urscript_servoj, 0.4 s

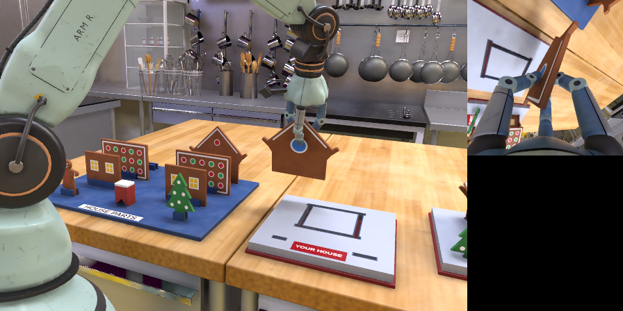R joints 36 21 89 20 56 -47, 479 -277 190, 25 8 -96, 97 1 25, 4, tips 0 -15 147, 7 5 145, -5 5 146. Torso joints 287. Base. Camera -362 -467 385, 88 37 -28, 40 -92 3
servoj([0.6296, 0.3649, 1.5591, 0.3497, 0.9816, -0.8156])
rq_move(247)
set_thumb([0.000, -0.015, 0.147])
set_index([0.007, 0.005, 0.145])
set_middle([-0.005, 0.005, 0.146])
set_torso([0.287])
set_base([0.000, 0.000, 0.0000])

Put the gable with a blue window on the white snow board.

servoj([0.7702, 0.5041, 1.4526, 0.4312, 0.9774, -1.0041])
rq_move(255)
set_thumb([0.000, -0.005, 0.142])
set_index([0.001, 0.000, 0.141])
set_middle([0.004, -0.003, 0.140])
set_base([0.000, 0.000, -0.0001])
